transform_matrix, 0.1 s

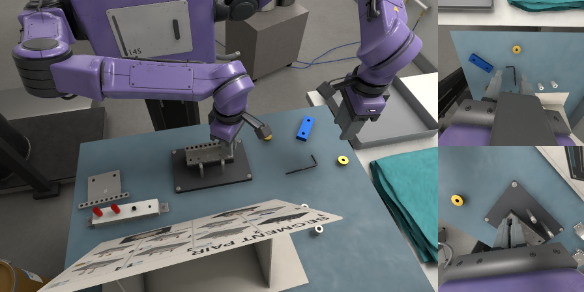R 429 136 970, 0 0 -100, 76 -65 0, 9. L 481 397 1040, 0 0 -100, 98 -19 0, 38. Base. Camera 817 40 1537, -57 10 -81, 21 98 -2
right matrix: 0.646 0.764 -0.002 0.429 0.764 -0.646 0.003 0.136 0.001 -0.004 -1.000 0.970; gripper: 0.009
left matrix: 0.193 0.981 0.000 0.481 0.981 -0.193 0.003 0.397 0.003 0.000 -1.000 1.040; gripper: 0.038
base: 0.000 0.000 0.000

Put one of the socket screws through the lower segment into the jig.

right matrix: 0.645 0.764 -0.003 0.429 0.764 -0.645 0.003 0.137 0.001 -0.004 -1.000 0.963; gripper: 0.000
